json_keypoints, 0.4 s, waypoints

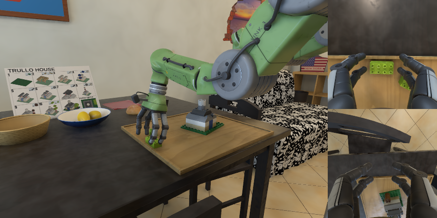R 477 -338 151, 0 0 -100, -100 2 0, 45, tips 18 -30 146, 18 30 147, -18 30 146, -18 -30 147. L 397 246 46, 0 24 -97, 100 -1 0, 76, tips 19 46 147, 18 -46 147, -18 -46 147, -18 46 147. Base. Camera -137 541 303, 80 -54 -26, -56 -83 -1
{"right": {"points": [477.7, -338.8, 270.7, 509.7, -339.0, 150.6, 445.0, -337.8, 150.8], "thumb": [18.4, -30.5, 146.5], "index": [18.4, 30.2, 146.6], "middle": [-18.4, 30.3, 146.3], "ring": [-18.4, -30.3, 146.7]}, "left": {"points": [397.0, 217.3, 162.0, 445.5, 245.9, 45.6, 349.2, 246.9, 45.5], "thumb": [18.6, 46.2, 146.9], "index": [18.4, -46.1, 146.7], "middle": [-18.4, -46.2, 146.6], "ring": [-18.4, 46.0, 146.7]}, "base": [0.0, 0.0, 0.000]}

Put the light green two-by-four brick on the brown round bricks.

{"right": {"points": [477.7, -338.8, 270.6, 509.5, -339.0, 150.5, 445.1, -337.9, 150.7], "thumb": [18.4, -30.2, 146.4], "index": [18.4, 30.2, 146.5], "middle": [-18.4, 30.4, 146.2], "ring": [-18.4, -30.4, 146.6]}, "left": {"points": [395.8, 217.6, 148.9, 444.7, 246.1, 32.5, 347.9, 247.1, 32.3], "thumb": [18.6, 46.4, 146.9], "middle": [-18.4, -46.1, 146.5], "ring": [-18.4, 46.1, 146.6]}}
